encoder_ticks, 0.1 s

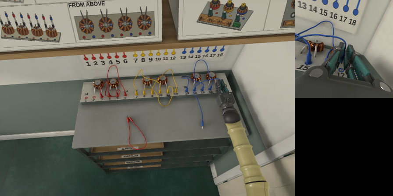R joints 57 58 118 75 53 -7 22, 1029 -511 95, 96 27 3, 27 -96 -1, 11. Torso joints 589. Base. Camera 302 -233 965, 53 13 -84, 20 -98 -3
2702,2709,3391,2898,2646,1969,2296,11,589,0,0,2048

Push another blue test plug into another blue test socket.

2702,2709,3391,2898,2646,1969,2296,7,589,0,0,2048
